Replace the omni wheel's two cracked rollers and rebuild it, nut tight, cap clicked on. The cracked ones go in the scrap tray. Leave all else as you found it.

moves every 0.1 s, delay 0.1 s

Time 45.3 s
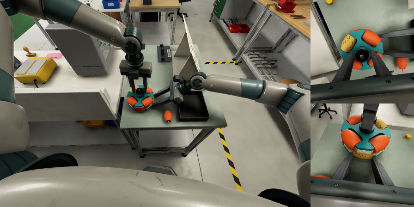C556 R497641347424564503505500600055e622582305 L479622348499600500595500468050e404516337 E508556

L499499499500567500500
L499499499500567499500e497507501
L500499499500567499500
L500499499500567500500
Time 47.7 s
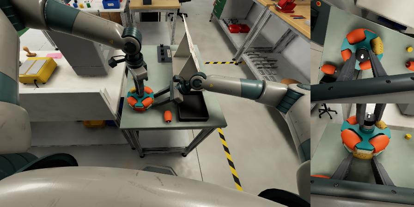C556 R497642347424564503505500600055e622582305 L479622348500600500443500582039e400526338 E508556

L500499498500433500500
L500499498500433500500e504498501
L500499498500433500500
L500499498500433500500e505496501
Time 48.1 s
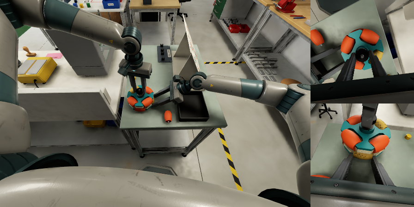C556 R497642347424564503505500600055e622582305 L479622348500600500400500504039e401523338 E508556

L500499498500433500500
L500499498500433500500e504494500
L501499498500433500500
L501499498500432500500
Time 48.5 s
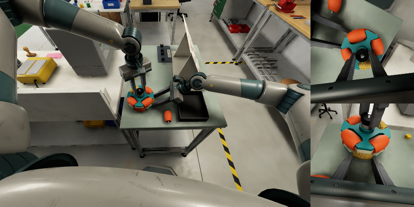C556 R497642347424564503505500600055e622582305 L479622348500600500429500429039e401521338 E508556

L501499498500432500500e504496501
L501499499500433499500
L501499499500433499500e504494500
L501499499500433500500
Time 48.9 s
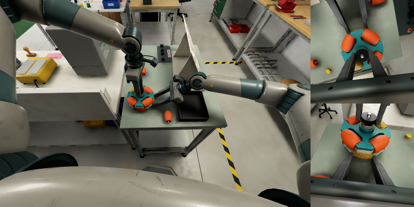C556 R497642347424565503505500600055e622582305 L479622348500600500494500400039e402520338 E508556

L501499499500433500500
L501499499500433499500e505496500
L501499499500433499500
L501499499500433500500
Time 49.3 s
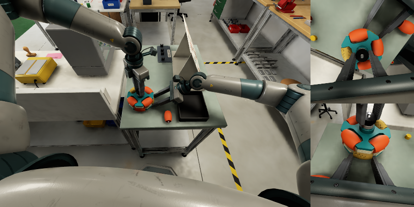C556 R497642347424564503505500600055e622582305 L479622348499600500576500435039e404517338 E508556

L501499499500433500500e505494500
L501499500501433500500
L501499500501432500500
L501499500501432500500e504492499
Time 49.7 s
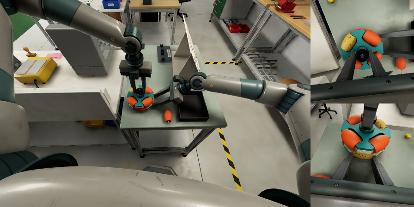C556 R497642347424564503505500600055e622582305 L479622348499600499600501501039e405515337 E508556

L500499500501433500500
L500499500500433500500
L500499499500433500500e506492499
L500499499500436500500
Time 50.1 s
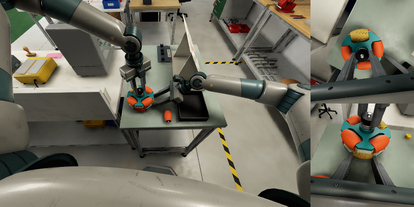C556 R497641347424564503505500600055e622582305 L479622348500600499559501581039e406512337 E508556

L500499499501456500500
L500499499500477500500
hold
hold
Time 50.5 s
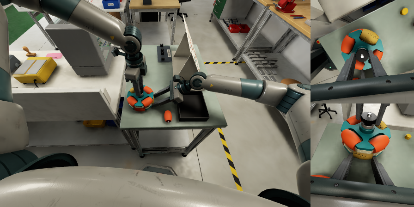C556 R497641347424564503505500600055e622582305 L479621348500600499524501597039e407510336 E508556

hold
L500499499500523500511
L500499499500546500500e497506502
L500499499500563500500
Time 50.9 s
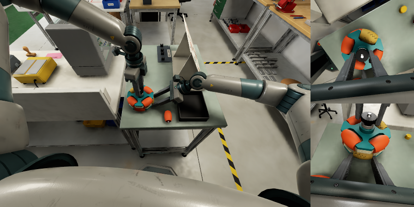C556 R497641347424564503505500600055e622582305 L479621348500600499537500593050e407510336 E508556

L499500499501566500500
L499500499501567500500e496510502
L499499499500567500500
L500499499500567500500
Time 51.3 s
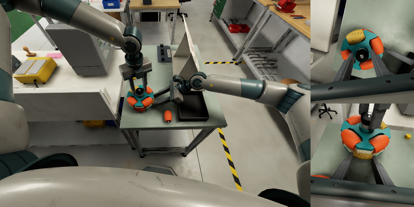C556 R497641347424564503505500600055e622582305 L479622348500600500593500538050e405513337 E508556

L500499499500567500500e497509502
L500499499500567500500
L500499499500567500500
L500499498500567500500e497508502
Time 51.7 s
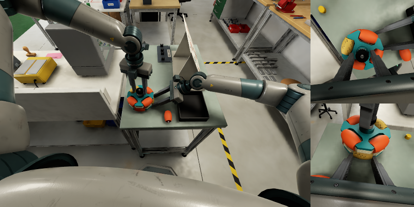C556 R497641347424564503505500600055e622582305 L479621348499600500586500449050e404517337 E508556

L500500499500567500500
L500499499500567500500e497505501
L500499499500567500500
L500499499500567500500
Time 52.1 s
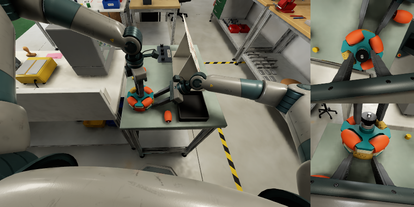C556 R497642347424564503505500600055e622582305 L479622348500600500531500405050e403519338 E508556

L500500499500567500500e497506501
L500500499500567500500
L500499499500567500500
L500499499500567500500e498507501
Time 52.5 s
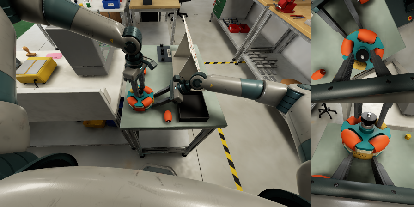C556 R497642347424564503505500600055e622582305 L479622348500600500451500413050e402520338 E508556

L499499499500567500500
L500499499500567500500e499505501
L500499498500567500500
L500499499500567500500e500504501
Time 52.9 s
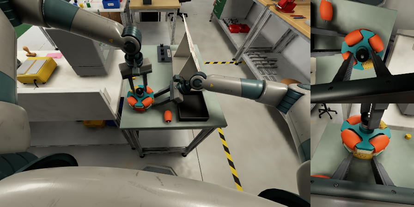C556 R497641347424564503505500600055e622582305 L479621348500600500401500486050e400523338 E508556

L500499499500567500500
L500499499500567500500
L500499499500567500500e502506502
L500500499501567500500
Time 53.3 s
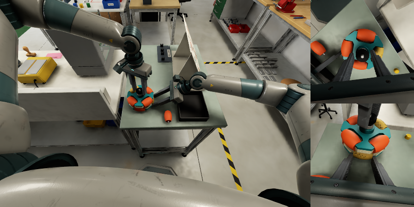C556 R497641347424564503505500600055e622582305 L479621348501600500416501555050e400524338 E508556

L500500499501564500500
L500500498500545500500
L499499499500519500476e503501501
L500498499500483500500
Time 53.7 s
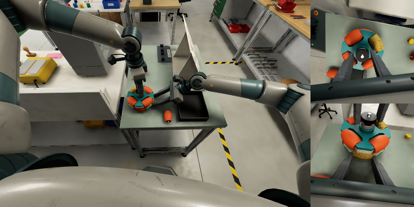C556 R497642347424564503505500600055e622582305 L479622348500600499471501596039e399526338 E508556

L500498499500456500500
L500498499500439500500e503496500
L500498499500434500500
L500498498500433501500
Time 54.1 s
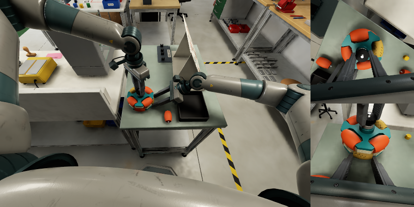C556 R497642347424564503505500600055e622582305 L479622348501600500427501568039e400525338 E508556

L500498498500433500500e504494500
L500498498500433500500
L500498498500433500500
L500498498500433500500e505498501
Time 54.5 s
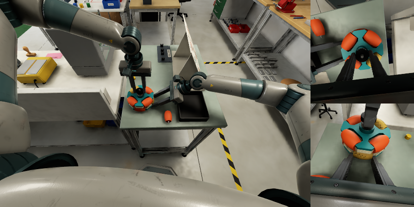C556 R497642347424564503505500600055e622582305 L479622348500600500400500493039e400523338 E508556

L501498498500433500500
L501498498500433500500e505495501
L501498498500433500500
L501498499500433500500e504493500
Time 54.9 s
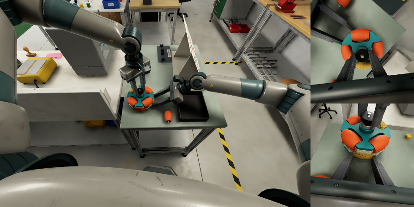C556 R497642347424565503505500600055e622582305 L479622348500600501445500416039e402521338 E508556

L501499499500432500500
L501499499500432499500e505495500
L501498499500433499500
L501498499500433499500e505495500
